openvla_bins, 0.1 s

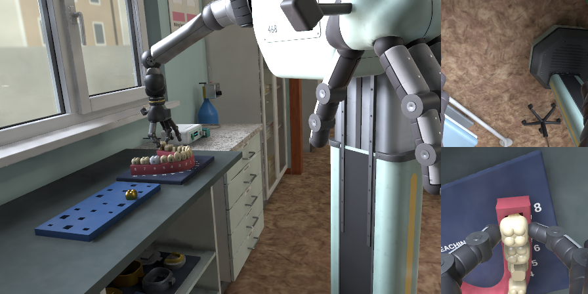R -226 -19 1463, 8 97 25, 56 -25 79, 22, tips 0 -21 145, 23 84 143, 0 19 146, -23 78 145. L 137 -1 335, 7 97 24, -43 -19 88, 126, tips 0 76 145, 23 -74 147, 0 -74 147, -23 -74 147. Base. Camera 403, -7 -97 -24

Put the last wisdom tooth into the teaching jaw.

129 131 129 128 128 128 16 128 128 128 128 128 128 128 128 128 128 128 128 128 128 128 128 128 128 255 128 128 128 128 128 128 128 128 128 128 128 128 128 128 128
